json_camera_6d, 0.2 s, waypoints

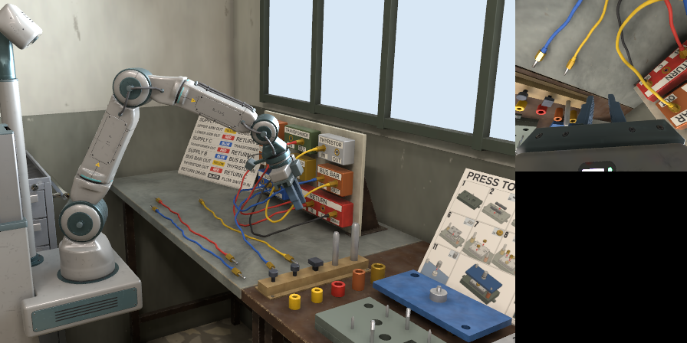R 113 83 1498, 42 86 28, 28 -41 87, 26. Base. Camera 611, 0 -97 -25
{"arm": {"position": [0.113, 0.083, 1.498], "rotation": [-0.863, 0.289, 0.416, 0.279, -0.414, 0.866], "gripper": 0.026}, "base": [0.000, 0.000, 0.000]}

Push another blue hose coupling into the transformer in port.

{"arm": {"position": [0.139, 0.117, 1.481], "rotation": [-0.777, 0.321, 0.542, 0.423, -0.372, 0.826], "gripper": 0.026}, "base": [0.000, 0.000, 0.000]}
